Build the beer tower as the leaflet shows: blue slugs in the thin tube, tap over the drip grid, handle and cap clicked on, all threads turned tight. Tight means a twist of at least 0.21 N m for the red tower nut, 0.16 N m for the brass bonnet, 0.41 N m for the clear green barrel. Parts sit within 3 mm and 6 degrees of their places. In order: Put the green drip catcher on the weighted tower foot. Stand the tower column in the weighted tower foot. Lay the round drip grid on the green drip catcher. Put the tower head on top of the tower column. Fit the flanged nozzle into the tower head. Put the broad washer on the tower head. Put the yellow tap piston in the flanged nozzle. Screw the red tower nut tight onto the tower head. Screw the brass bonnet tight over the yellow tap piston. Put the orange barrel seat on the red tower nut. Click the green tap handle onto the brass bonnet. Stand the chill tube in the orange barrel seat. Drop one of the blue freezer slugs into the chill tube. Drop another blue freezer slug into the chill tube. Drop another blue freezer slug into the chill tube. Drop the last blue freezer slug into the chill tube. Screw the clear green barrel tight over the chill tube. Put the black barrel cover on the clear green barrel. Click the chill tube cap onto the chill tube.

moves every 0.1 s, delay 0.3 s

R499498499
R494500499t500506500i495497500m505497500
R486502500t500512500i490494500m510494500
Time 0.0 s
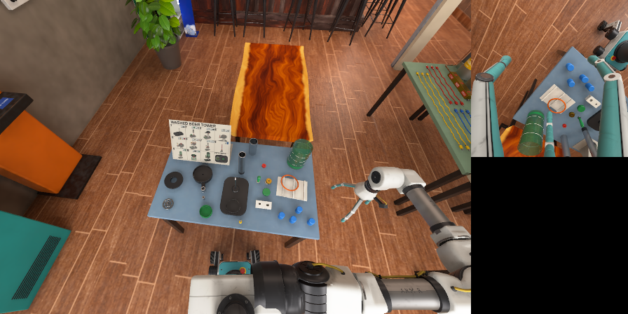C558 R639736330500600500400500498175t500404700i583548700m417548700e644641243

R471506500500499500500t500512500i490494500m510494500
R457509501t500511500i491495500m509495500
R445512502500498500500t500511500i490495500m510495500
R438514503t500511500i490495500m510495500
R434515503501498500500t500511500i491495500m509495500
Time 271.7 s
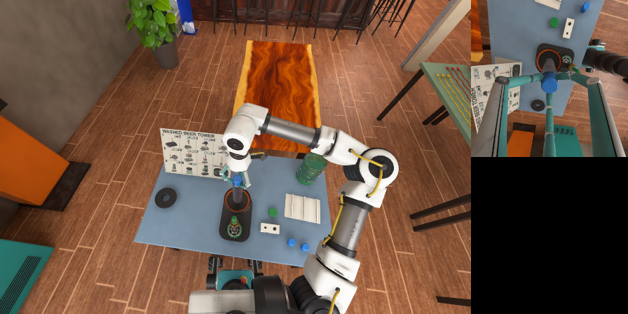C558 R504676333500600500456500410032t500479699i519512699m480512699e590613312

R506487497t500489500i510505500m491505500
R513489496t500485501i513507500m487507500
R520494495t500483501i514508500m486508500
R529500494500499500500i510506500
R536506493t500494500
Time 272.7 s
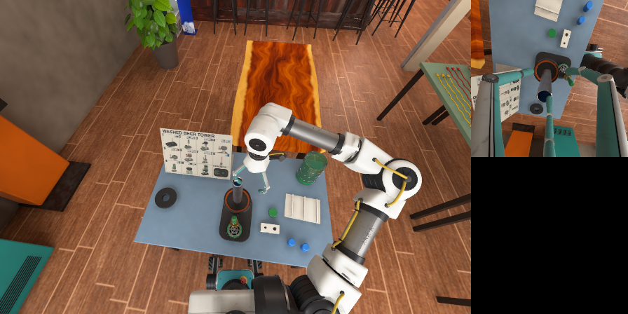C558 R518673331499600500457500410078t500454700i539523700m460523700e602616306

R535539486499497499500
R540546483500497500500
R542548482500497500500
R542549480500496500500
R541549479500496499500e537532459
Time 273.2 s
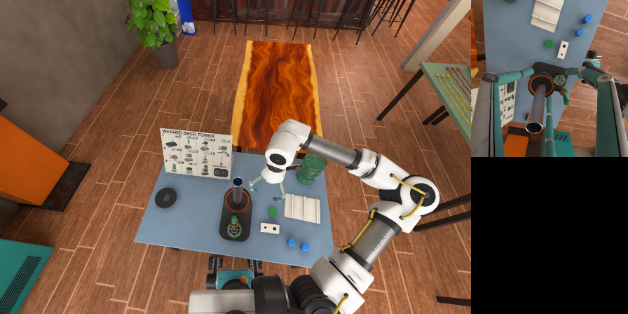C558 R535687326500600500461500408078t500454700i539523700m460523700e616624298

R539550477500496499500e534531456
R538549475500496499500e531530453
R537549472500496500500
R537549471500497500500
R536550469500497500500
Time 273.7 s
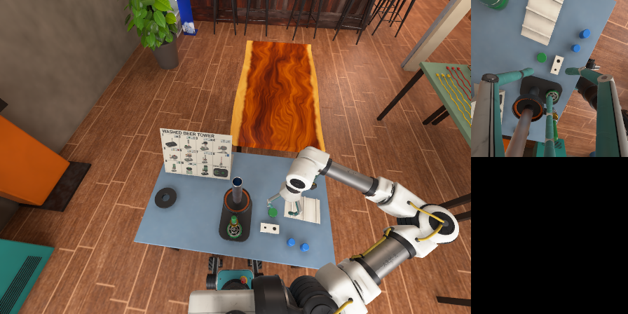C558 R553709318500600500466500406078t500454700i539523700m460523700e632639283

R535549468500497499500
R533549467500497499500
R532549465500497499500
R532548464500497499500
R531547463500497500500
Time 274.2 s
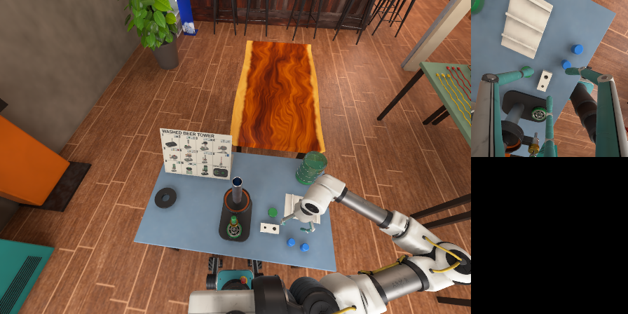C558 R570732305499600500471500404078t500454700i539523700m460523700e643653259

R528544465
R525540468500498500500
R519531475
R514522482
R507512490
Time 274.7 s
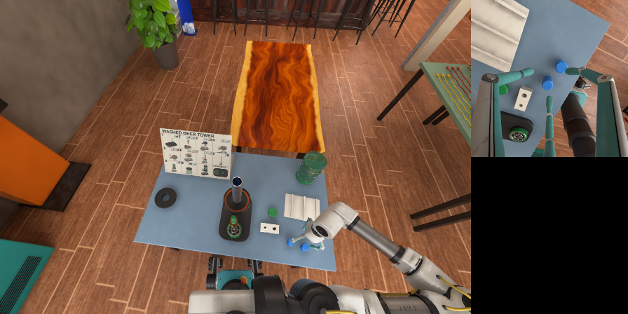C558 R583753290499600499475499403078t500454700i539523700m460523700e646660232

hold
hold
hold
hold
hold
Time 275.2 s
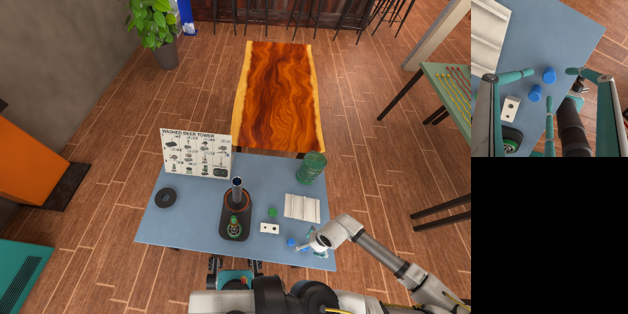C558 R589761284499600499476499403078t500454700i539523700m460523700e645660222

Re499506495
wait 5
R499499500
hold
hold
hold
R499505500t500503500i498498500m502499500
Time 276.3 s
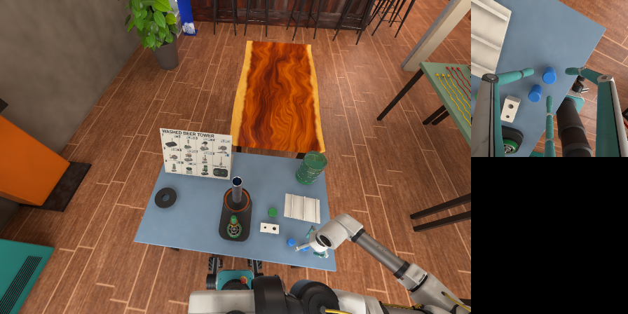C558 R589761284499600499476499403078t500454700i539523700m460523700e645661222

R499512500t500509500i493496500m507496500
R499519499t500512500i490494500m510494500
R499522499t500512500i489494500m510494500
R499519499t500513500i489494500m511494500
R499514499t500513500i489494500m511494500
R499507500t500513500i489494500m511494500
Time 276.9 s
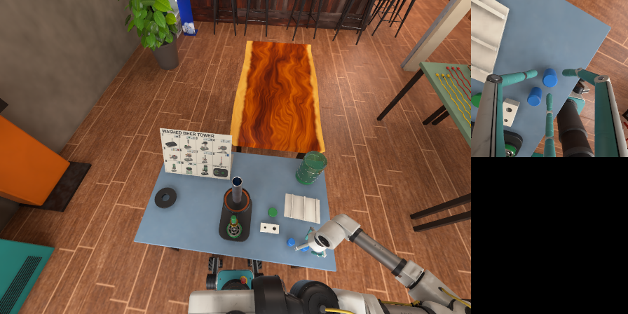C558 R589766284499600499476499403060t500465700i532518700m468518700e645660224

Rt500506500i495497500m510494500
R499500499t500502499m501499499
Rt500507497i491494496m509495496
R499500499t500514495i482490493m516491493
Rt500518494i478487491m522488492
Ri479488492
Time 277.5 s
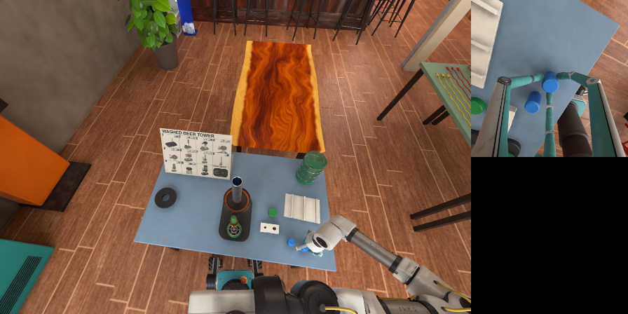C558 R589771285499600499476499403032t500479700i520512700m480512700e646660228

Rt500516495
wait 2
R498491499e498502490
R498483500e498504485
R497475500
R495472501
R492470503
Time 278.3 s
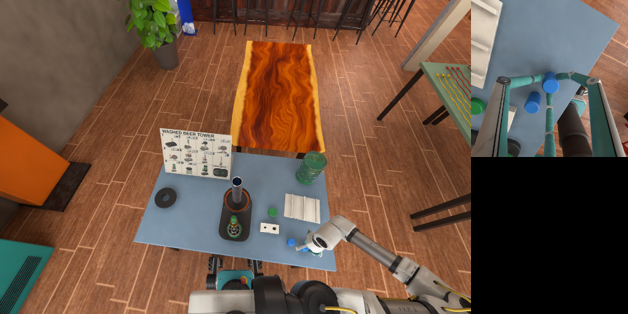C558 R589771284499600499476499403029t500481699i519511699m481512699e646661228

R488469506
R484467508
R480465511
R475463514
R470460516
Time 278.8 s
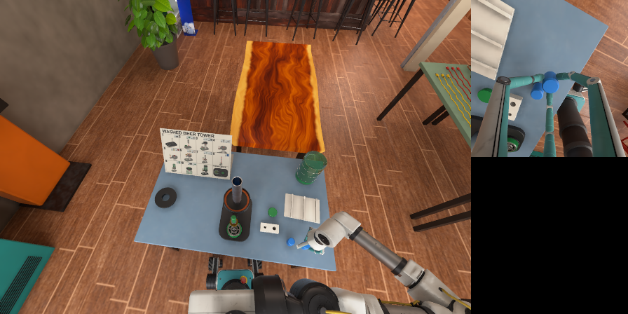C558 R587761286499600500476499403029t500481699i519511699m481512699e645661225

R465456518
R461452521
R458450522
R458450522e488475564
R458449522
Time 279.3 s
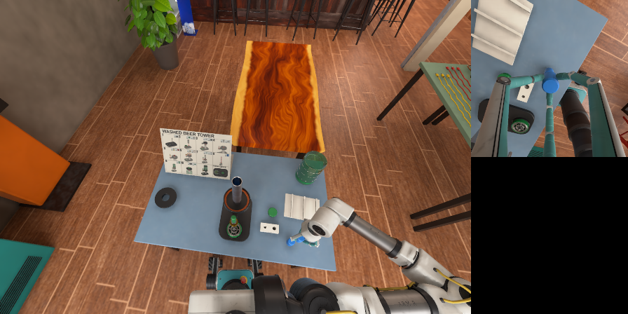C558 R575743292500600500476500403029t500481699i519511699m481511699e646659241

R458449522
R458449522
R458449522i478488492
R458449522
R458449522e469468539
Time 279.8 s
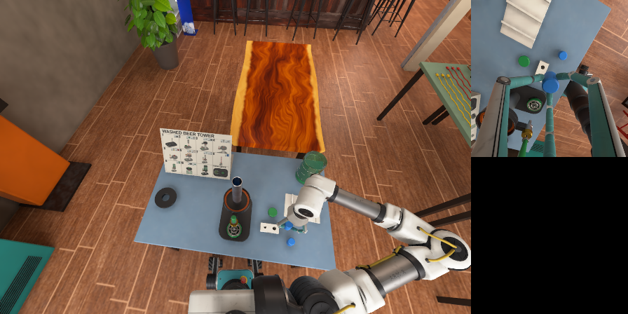C558 R558721302500600500476500403029t500481699i519511699m481511699e639647270

R458449522e468466534
R458449522
R458449522
R459450522
R461453520
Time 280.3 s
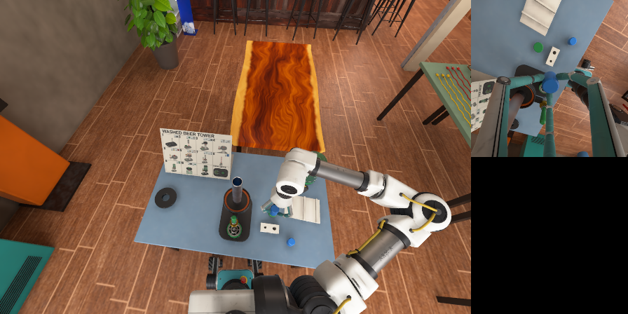C558 R540699312500600499476499403029t500481699i519511699m481511699e625632291

R464457518
R468464516e471478512
R471470515
R473477514
R474482513
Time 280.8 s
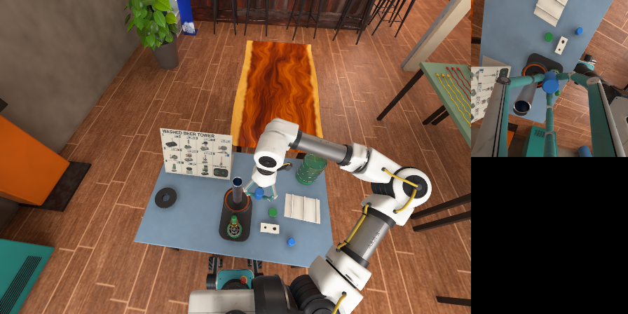C558 R523678322500600499476499403029t500481699i519511699m481511699e608619303

R473489514
R473494514
R475500513
R479504510
R486504505t500515496m522489492
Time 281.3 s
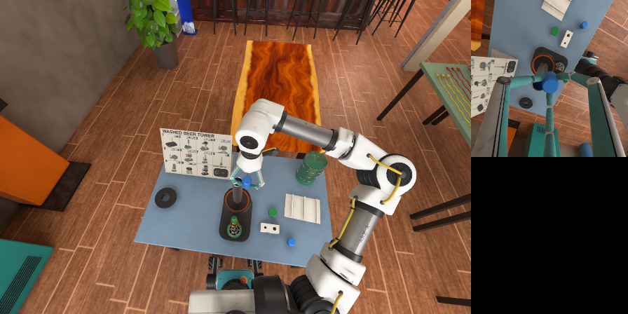C558 R512668328500600499476499403029t500481699i519511699m481511699e595612308

R493501502
hold
hold
hold
hold
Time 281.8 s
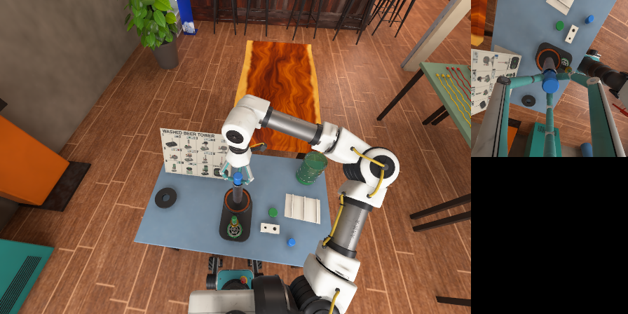C558 R504669333500600499476499403029t500481699i519511699m481512699e588611312

R499499498
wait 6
R499499498t500514496i477489491
hold
hold
hold
hold
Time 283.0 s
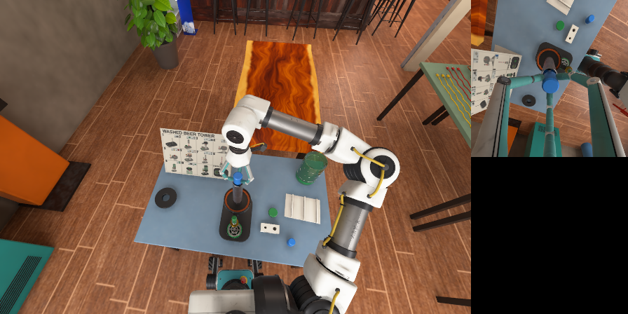C558 R504669333500600499476499403029t500481699i519512699m481512699e589611312

R499501500
R499502501
R499504501
R499505500
R499506499
R499505498
R499505498
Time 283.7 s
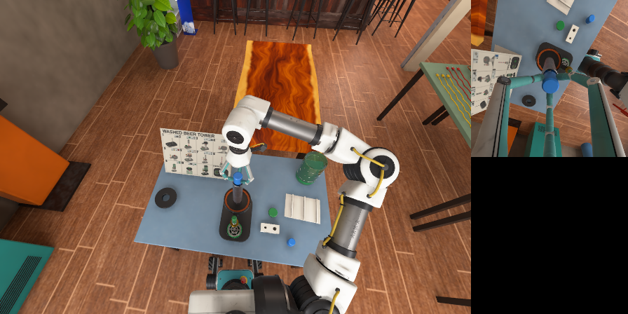C558 R504669333500600499476499403029t500481699i518512699m480512699e589612312

R499505499
R499505499
R499505499
R498505499
R498505499
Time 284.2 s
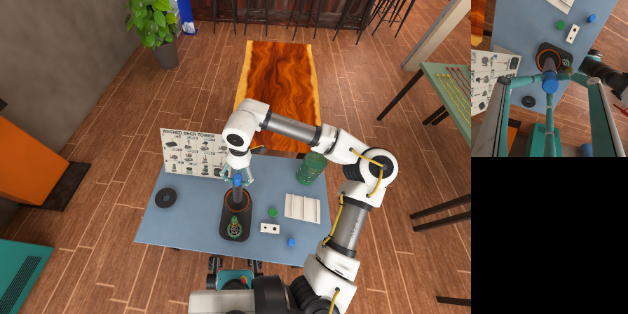C558 R504672333500600499476499403029t500481699i518512699m480512699e589613313

R499505499
R499504498i478488492m523490492
hold
hold
hold
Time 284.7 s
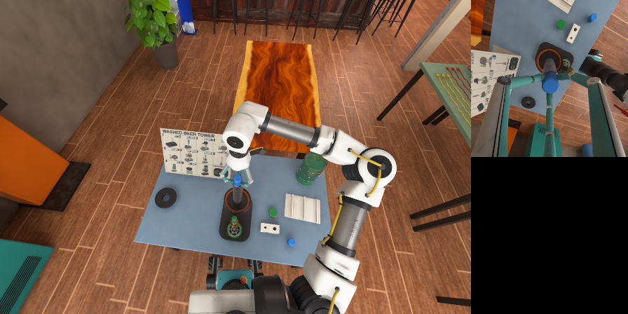C558 R504675333500600499476499403029t500481699i518512699m480512699e589614313

R499499499t500510497i483491494m517492494
R499498499t500504499i494497498m506497498
R499497499t500499500i501500500m499500500
R499496499t500499500i501501500m499501500
R499494499t500498500i501501500m499501500
R499492498t500498500i501501500m498501500
R501489497t500493500i505502500m495502500
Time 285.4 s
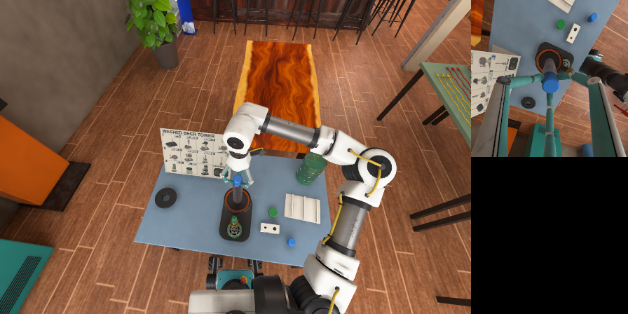C558 R504676333500600499476499403032t500480699i520512699m479513699e589615313

R504487495t500488500i509505500m490505500
R510488492t500483500i513507500m487507500
R516492488t500482500i515508500m485508500
R522498484i510505500m491505500
R525502482
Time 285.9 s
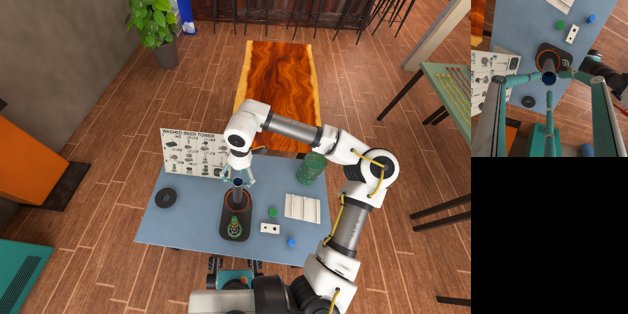C558 R505672333500600499476499403046t500472699i525515699m474515699e590613312

R526506482e529507485
R525509483e528508485
R523514483e527510486
R523518483
R523523484
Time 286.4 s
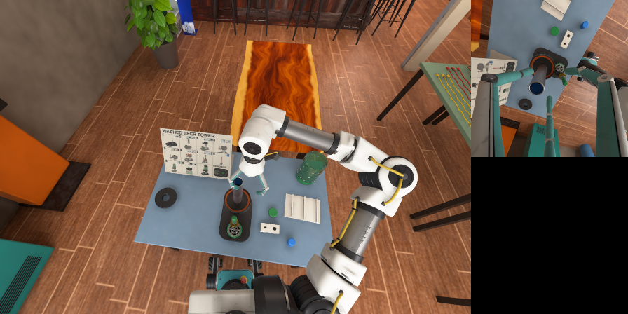C558 R515672326499600500476500403078t500454699i539522699m461523699e599614307

R523527484
R523533483
R524538483
R527544481
R529550480e533530476
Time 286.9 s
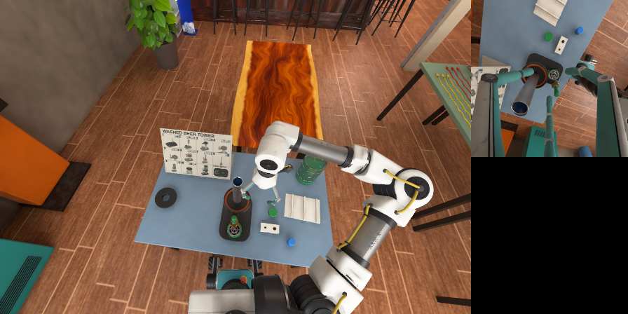C558 R526682320499600500476500403078t500454699i539522699m461523699e611620302

R531554478e534532472
R532555478e533532468
R532555478
R532555478
R531554478
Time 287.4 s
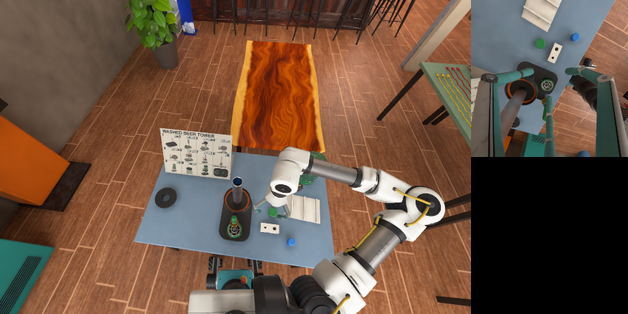C558 R539704312499600499476499403078t500454699i539522699m461523699e624632293

R531554478
R532554478
R532555478
R532555478
R531554478
